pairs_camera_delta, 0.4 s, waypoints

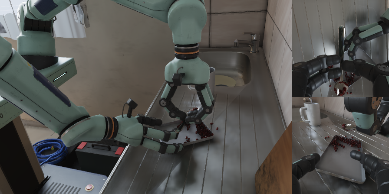R 63 104 726, 84 11 52, 46 35 -82, 86, tips 0 -59 176, 15 31 176, -15 67 177. L 114 62 656, 7 92 39, -92 -9 38, 0, tips 0 14 159, 15 -8 160, -15 -8 160. Camera 469, -11 -88 -47

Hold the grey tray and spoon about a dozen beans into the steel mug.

R: position x=+0 y=+0 z=+0 rotation rx=+0.2 ry=-0.1 rz=+0.0 grip=-15 thumb thumb_x=+0 thumb_y=+23 thumb_z=-2 index index_x=+0 index_y=+0 index_z=+0 middle middle_x=+0 middle_y=-39 middle_z=-2 | L: position x=+0 y=+0 z=+0 rotation rx=+0.1 ry=+0.1 rz=-0.1 grip=+1 thumb thumb_x=+0 thumb_y=-4 thumb_z=-3 index index_x=+0 index_y=+1 index_z=+0 middle middle_x=+0 middle_y=+3 middle_z=-2
